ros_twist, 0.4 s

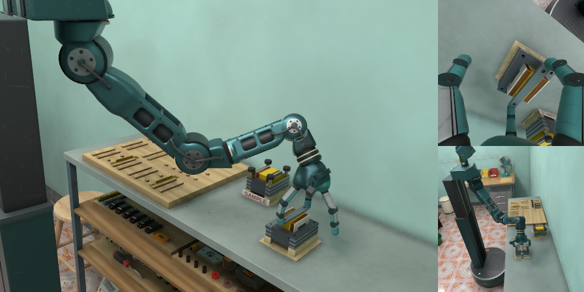R 499 -366 100, 0 -1 -100, -12 99 -1, 136, tips 0 -84 152, 63 36 152, -63 36 152. Base. Camera -315 -943 665, 61 71 -36, 77 -64 5

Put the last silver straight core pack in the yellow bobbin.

twist: {linear: {x: 0.010, y: -0.072, z: 0.023}, angular: {x: 0.02, y: 0.00, z: 0.02}}
gripper: {position: 0.121}
thumb: {thumb_x: 0.000, thumb_y: 0.000, thumb_z: 0.000}
index: {index_x: 0.000, index_y: 0.000, index_z: 0.000}
middle: {middle_x: 0.000, middle_y: 0.000, middle_z: 0.000}
cmd_vel: {linear: {x: 0.000, y: 0.000}, angular: {z: 0.000}}
